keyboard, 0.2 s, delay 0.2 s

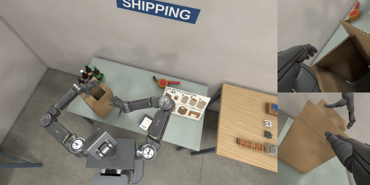R -172 1254 428, -4 100 3, -75 -5 66, 23, tips 47 87 63, 23 120 81, 4 126 89, -15 122 82, -33 103 71. L -374 1244 572, 1 100 0, -59 1 -81, 81, tips 13 31 89, 17 -110 90, 3 -110 91, -11 -111 88, -26 -104 71. Base. Camera 2370, 0 91 40, 100 0 0

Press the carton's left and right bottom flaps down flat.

L> a1 f18 s3
